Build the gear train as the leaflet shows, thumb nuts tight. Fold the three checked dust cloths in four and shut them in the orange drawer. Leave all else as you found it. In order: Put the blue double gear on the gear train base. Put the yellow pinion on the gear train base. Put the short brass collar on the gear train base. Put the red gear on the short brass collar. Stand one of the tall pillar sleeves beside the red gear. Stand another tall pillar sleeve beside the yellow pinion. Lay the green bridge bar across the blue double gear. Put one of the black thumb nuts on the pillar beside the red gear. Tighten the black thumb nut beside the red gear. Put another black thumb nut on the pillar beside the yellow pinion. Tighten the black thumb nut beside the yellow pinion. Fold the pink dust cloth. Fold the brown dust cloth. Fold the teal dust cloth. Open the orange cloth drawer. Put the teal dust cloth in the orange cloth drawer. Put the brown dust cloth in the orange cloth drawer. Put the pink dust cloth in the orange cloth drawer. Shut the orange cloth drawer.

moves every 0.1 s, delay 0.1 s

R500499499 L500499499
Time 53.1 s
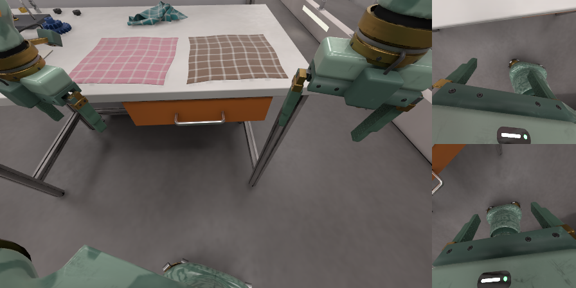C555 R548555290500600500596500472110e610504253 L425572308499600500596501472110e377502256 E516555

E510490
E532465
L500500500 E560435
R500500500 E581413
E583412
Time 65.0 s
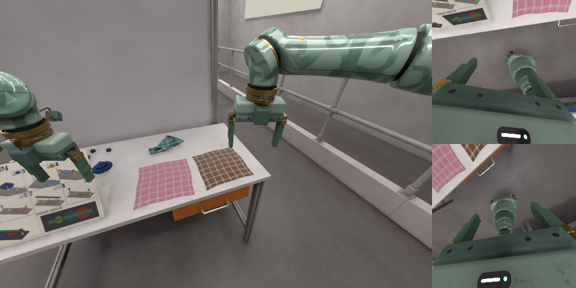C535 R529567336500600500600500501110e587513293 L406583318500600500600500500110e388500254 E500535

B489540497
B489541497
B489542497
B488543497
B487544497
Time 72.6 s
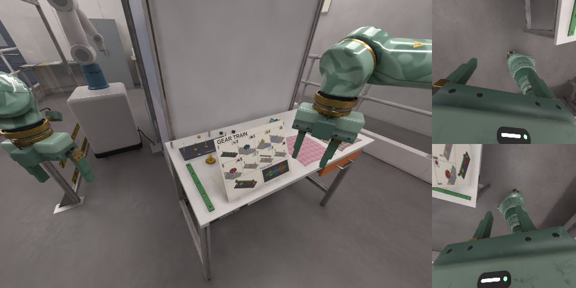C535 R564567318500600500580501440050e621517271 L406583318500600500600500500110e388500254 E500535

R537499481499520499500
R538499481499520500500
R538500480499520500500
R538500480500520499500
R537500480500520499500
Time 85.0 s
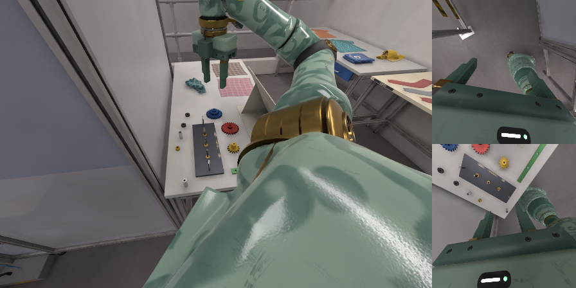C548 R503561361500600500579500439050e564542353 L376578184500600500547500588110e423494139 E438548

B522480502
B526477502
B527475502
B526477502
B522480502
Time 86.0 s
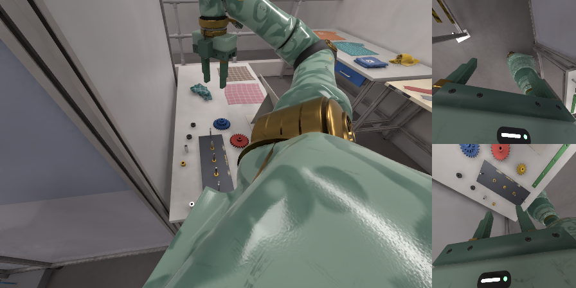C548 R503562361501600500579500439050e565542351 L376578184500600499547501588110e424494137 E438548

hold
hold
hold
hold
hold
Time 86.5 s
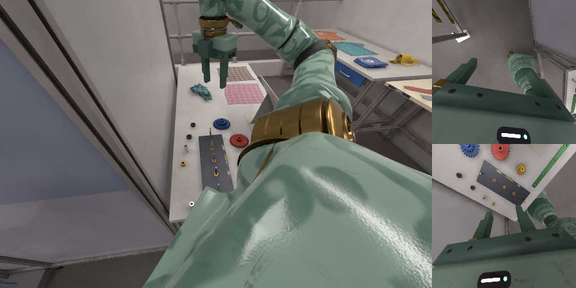C548 R503561361500600500579500439050e565542351 L376578184500600500547500588110e424494137 E438548

hold
hold
hold
R501501500
R501503500
R502505501499500499500
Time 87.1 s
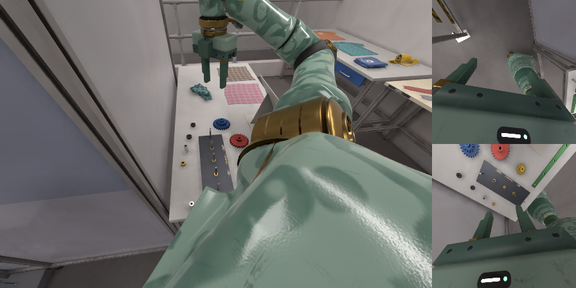C548 R503562361500600500579500439050e566542351 L376578184500600500547500588110e424494138 E438548

R503507502498501499500
R504510502497501499500
R506512501497501499500
R507514502497502498500e508503497
R507516502497502498500e508501496
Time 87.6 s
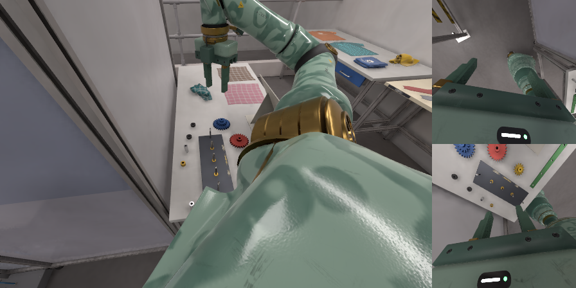C548 R505567362502600496579495438050e567544350 L376578184500600500547500588110e424494138 E438548

R508518502497502498500e510501495 Le500498500
R510519503497503499500e511503495
R512520503496504499500e512502494
R513520503496505499500e512499494
R514519503497506499500e513497493
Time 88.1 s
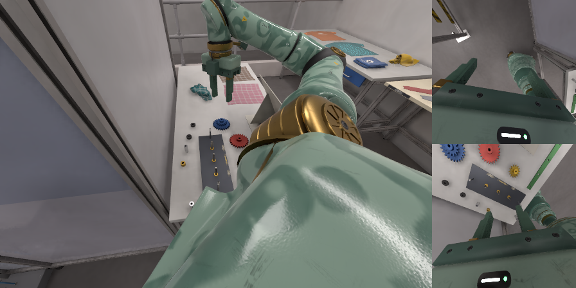C548 R510577363505599489575489434050e573545347 L376578184500600500547500588110e424494138 E438548

R515519502497507499500e513497492
R516518502497507499500e513493491 Le500499501
R516517503498508499500e513489491 Le500499502
R516515504499509499500e512485490
R516513504499510499500e512483490
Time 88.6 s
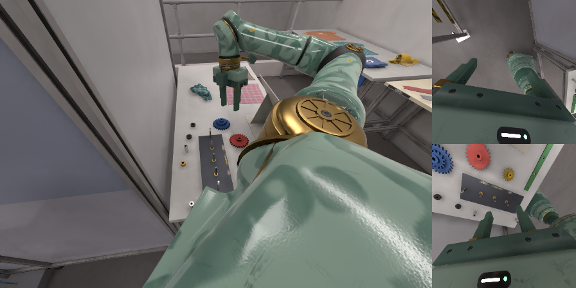C548 R517587365505598483565484426050e580540342 L376578184500600500547500588110e424494138 E438548

R516511505500511499500e511480490
R515508506501511499500e508477491
R513506506501511499500e504475493
R511504507502511499500e501473494
R508502509503510499500e498471495
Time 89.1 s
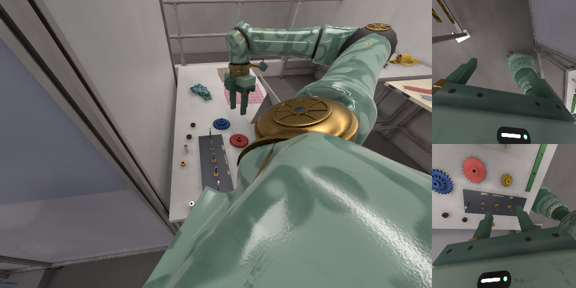C548 R525592368504598482549482415050e583528338 L376578184500600500547500588110e424494138 E438548

R505500510504510499500e495471496
R502499510504510499500e491470497
R499499510504509500500e487471499
R496499510505508500500e485472500
R493499510505508500500e482474501
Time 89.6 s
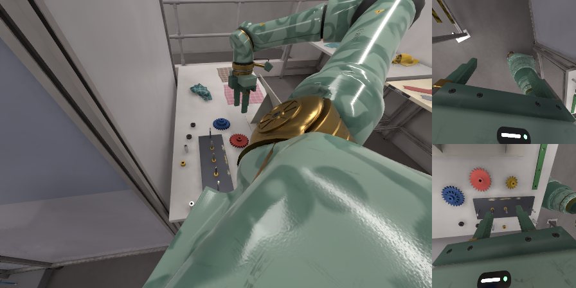C548 R526592373503599488533488406050e577513337 L376578184500600500547501588110e424494138 E438548

R491499510504507500500e479477503
R488501509504506500500e478480504
R486502508504506500500e477481504
R485503507504505501500e477484504
R484504506503504501500e477487504
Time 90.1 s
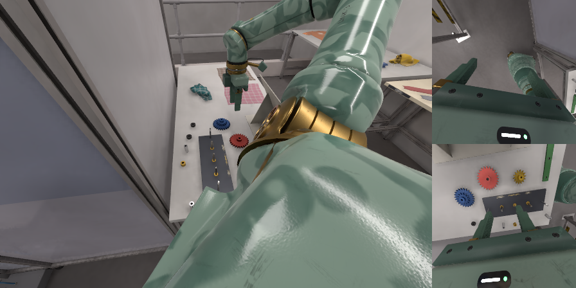C548 R520593378503600495520494402050e565503339 L376578184500600500547501588110e424494138 E438548

R484505505503504501500e478490505
R485506503503503501500e480492505
R486505502502503501500e482493504
R487505501501502501500e483496504
R488505501501502501500e485497503
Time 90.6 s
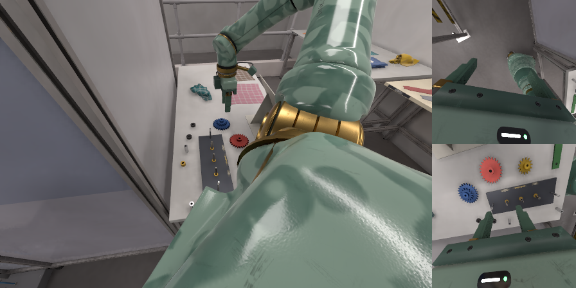C548 R512596380501600499514499401050e554499342 L376578184500600500547501588110e424494138 E438548

R491505501e488498502
R493503501501501501500e492499502
R496502500e496499501
R498501500e498499500
hold
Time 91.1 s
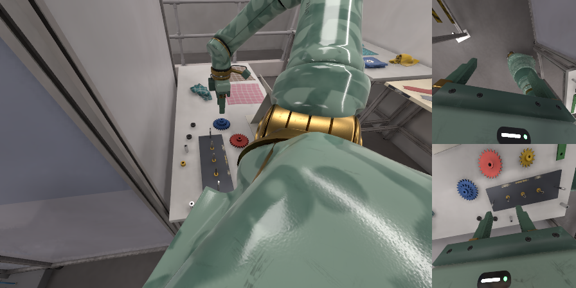C548 R508598380500600500512500401050e550498343 L376578184500600500547501588110e424494138 E438548

hold
hold
R500501499 L500501500
R500507499e503509501 L500507500e498509499
R500515500e505519502 L500515500e498517498
R500523500e505526503 L500523500e498522499
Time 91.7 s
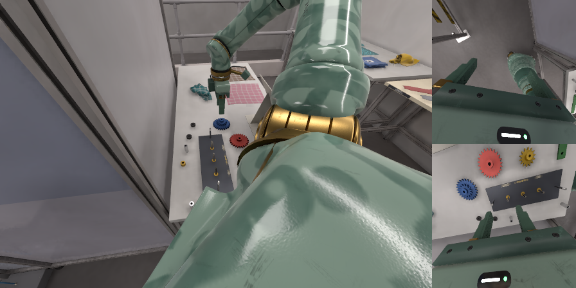C548 R508599380500600500513500401050e551500344 L376578184500600500547500588110e424496138 E438548

R500527501e503528504 L500527500e496523500
R500525500e501525503 L500525500e497522500
R500520500e501521501 L500521500e498520500
R501518499e500520500 L500519499e499519500
R501519499e500521500 L500519499e499520500
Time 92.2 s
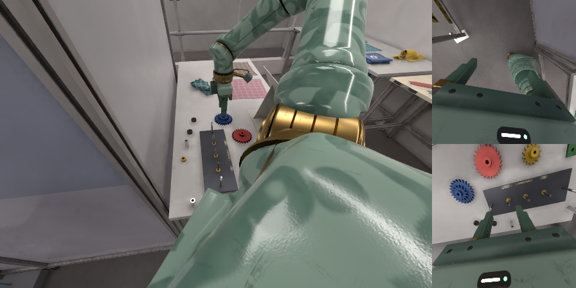C548 R510600379500600500513500401050e555502343 L378580182500600500547500588110e425496136 E438548

R500521500e500522500 L500520500e499521500
R500521500e501522500 L500521500e499521499
R501517500e502520499 L501517499e500519499
R501510499e502514497 L501510499e502514499
Re502506498 L501503499
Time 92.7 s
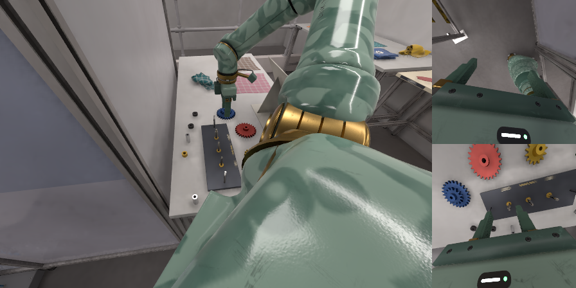C548 R514599377500600500513500401050e559501341 L382579180500600500547500588110e429494133 E438548

R500499500 L501499500
L501499500
hold
hold
R502507517
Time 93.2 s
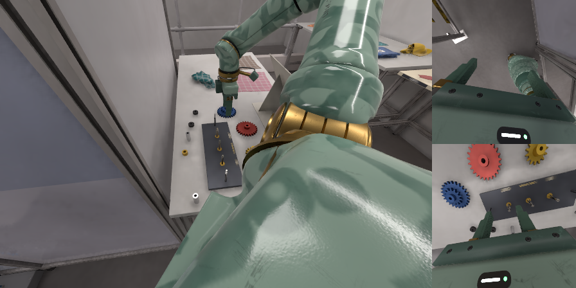C548 R514598377500600500513500401050e559500341 L382578180500600500547500588110e429493133 E438548

R504513535
R505516544
R504516545
R504516544
R504515543
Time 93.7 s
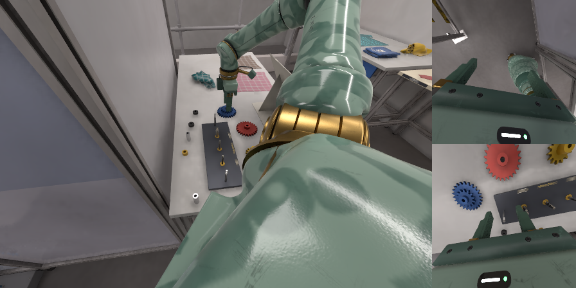C548 R515605395500600499512499401050e556514349 L382578180500600500547500588110e429493133 E438548

R504515542
R504515541
R504514539
R504513536
R502510530e462522508 Le500500501
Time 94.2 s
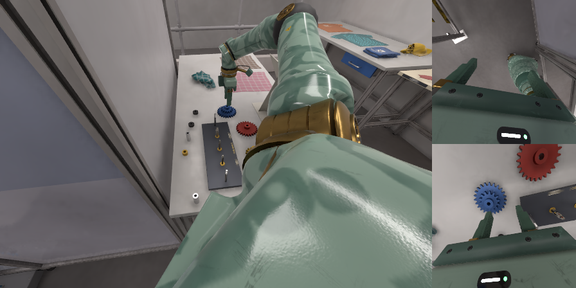C548 R517612416500600499512499401050e543530357 L382578180500600500547500588110e429493133 E438548

R500506517
hold
R500499501501500500500
hold
hold
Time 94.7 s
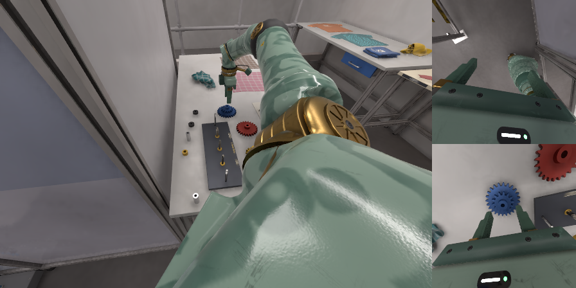C548 R518614422500600500512500401050e537533358 L382578180500600500547500588110e429493134 E438548

R500510500500500500494
R500520501
R501523501e483513501
R501516501501499500500e479503500
R500506501
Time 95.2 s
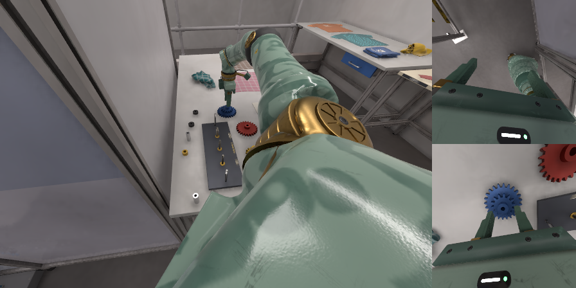C548 R518622423500600500512500401044e530537358 L382578180500600500547500588110e429493133 E438548

hold
hold
hold
hold
R500499499 L500503500
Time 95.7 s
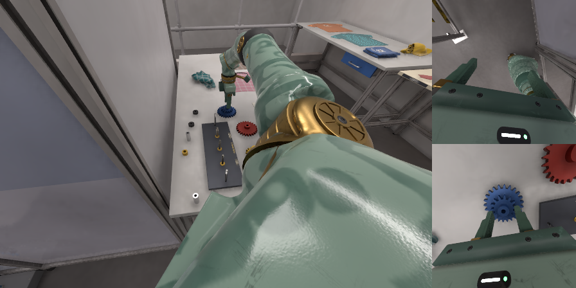C548 R518622423500600500513500401044e530537358 L382578180500600500547500588110e429493133 E438548

R500498499e501498500 L500508500e498508500
Re502499501 L500513500e498513500
R500499500e503500501 L500516500e499516500
Re503501500 L500516500e499516500
R501499500e503502500 L500516499e499517500
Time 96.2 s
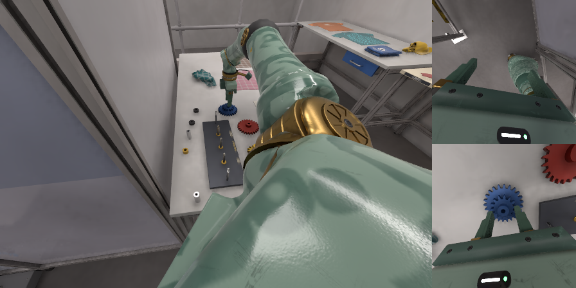C548 R520617422500600501513501401044e533531357 L384578180500600500547500588110e430494133 E438548

R501500500e502502500 L500513499e500515499
Re501503500 L501510499e500511500
hold
hold
hold
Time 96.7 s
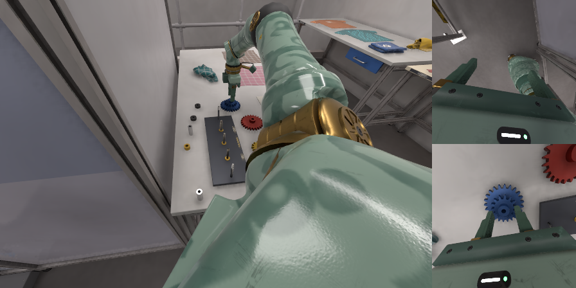C548 R522611421500600500513501401044e536526356 L386577178500600500547500588110e433492131 E438548

hold
hold
R500504500
R501508500
R501510500
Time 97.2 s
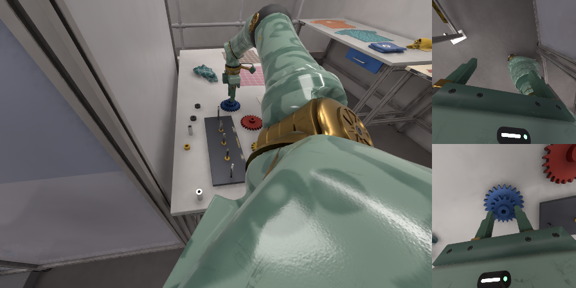C548 R522613421500600500513500401044e535527356 L386577178500600500547500588110e432492131 E438548

R501510500
R501510500500501500500
R501509500
R500506500
hold
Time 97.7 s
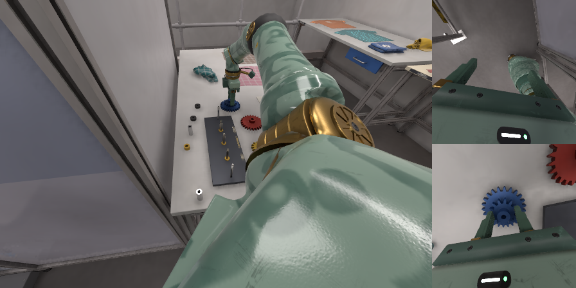C548 R522617421500600500512500401044e534531357 L386578178500600500547500588110e432492132 E438548

hold
R500501500
R500500500
hold
hold
